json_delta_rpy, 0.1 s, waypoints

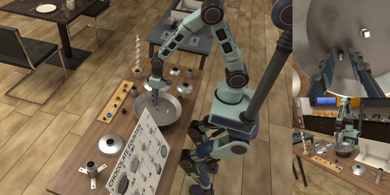R 427 68 814, 0 1 -100, -2 100 1, 32. Base. Camera 166 1033 1777, 22 -69 -69, -94 -34 4

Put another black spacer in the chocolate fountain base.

{"arm": {"position": {"x": 8.2, "y": 2.5, "z": 11.8}, "rotation": {"roll": -0.3, "pitch": -0.2, "yaw": -0.9}}, "base": {"forward": 0.2, "left": -0.1, "turn_left": 0.0}}
